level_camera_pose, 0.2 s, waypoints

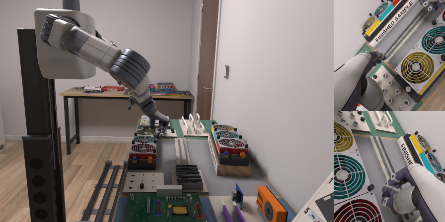R -32 380 1130, 0 100 0, 74 0 67, 5, tips 15 36 124, 24 56 125, 6 56 126, -10 43 56, -22 42 51. L -138 327 1404, 0 100 0, -95 0 30, 96, tips 15 28 114, 21 -121 115, 4 -122 116, -13 -122 112, -28 -117 92. Base. Camera 1299, 1 22 97, 100 -3 0
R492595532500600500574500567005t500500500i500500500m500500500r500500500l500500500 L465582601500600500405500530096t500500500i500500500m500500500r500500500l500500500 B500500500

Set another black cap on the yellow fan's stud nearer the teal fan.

R490595547500600500574500567000t501511496i499494498m500493497l501499501 Lr500501500l500498499
